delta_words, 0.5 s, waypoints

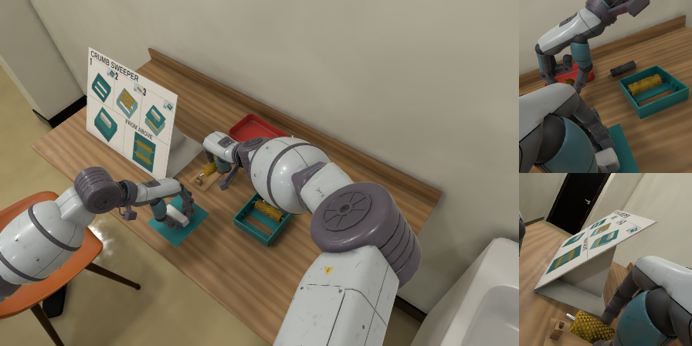R -200 873 703, -25 94 24, -58 -35 74, 10, tips 21 35 153, 24 77 155, 9 54 80. L -285 888 531, 21 97 -16, -62 1 -78, 19, tips 21 -37 153, 30 -76 154, 6 -77 155. Camera 972, -7 80 60, 100 8 0

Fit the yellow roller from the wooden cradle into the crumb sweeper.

R right 45 up 4 near 63 tipnear 8 cw 20 tipright 1 close 10t501513497i501488496m500501498 L right 0 tipaway 0 close 16t503483495i500512496m500505498
